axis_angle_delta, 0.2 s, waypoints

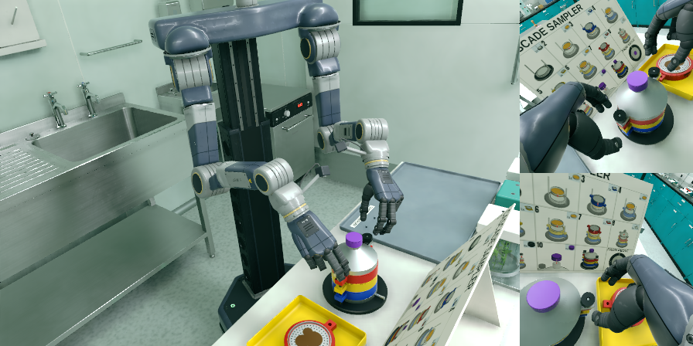R 587 -110 932, 5 30 -95, 100 -9 3, 52, tips 14 14 124, 24 80 126, 6 81 125, -10 42 59, -22 41 54. L 515 57 933, -1 -30 -96, -99 11 -3, 52, tips 16 -14 124, 24 -80 125, 6 -81 125, -10 -41 60, -22 -40 54. Base. Camera 1157 -499 1536, -82 34 -46, 44 89 -11

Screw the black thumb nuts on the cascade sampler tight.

right position: 0.0 -2.2 1.0; rotation: -0.12 -0.62 0.77 6.7; gripper: 6.0; thumb: 0.0 -0.5 0.0; index: 0.0 0.4 0.0; middle: 0.0 0.4 0.0; ring: 0.0 -0.1 0.4; little: 0.0 0.0 0.3
left position: -2.2 2.2 1.0; rotation: 0.49 -0.74 0.46 6.5; gripper: 6.0; thumb: 0.0 0.5 0.0; index: 0.0 -0.5 0.0; middle: 0.0 -0.4 0.0; ring: 0.0 0.1 0.4; little: 0.1 0.1 0.4
base: 0.0 0.0 0.0
